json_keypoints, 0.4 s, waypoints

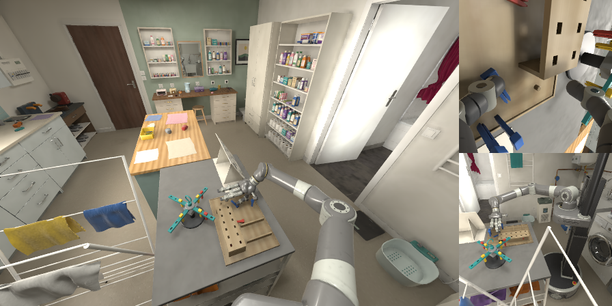R 626 230 938, -31 61 -73, -33 65 69, 78, tips 0 -51 176, 30 122 159, 0 50 178, -30 123 159. Base. Camera 26 169 1738, 80 12 -58, 14 -99 0
{"arm": {"points": [662.5, 156.6, 1025.2, 642.0, 198.3, 904.2, 609.8, 262.3, 971.7], "thumb": [0.0, -51.3, 176.0], "index": [30.3, 122.4, 159.1], "middle": [0.0, 50.5, 178.0], "ring": [-30.3, 122.8, 158.8]}, "base": [0.0, 0.0, 0.000]}

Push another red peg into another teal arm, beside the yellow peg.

{"arm": {"points": [698.0, 149.1, 1020.1, 667.4, 179.8, 896.0, 611.4, 234.2, 969.8], "thumb": [0.0, -60.2, 176.0], "index": [30.3, 125.6, 156.0], "middle": [0.0, 50.8, 178.0], "ring": [-30.3, 125.0, 157.3]}}
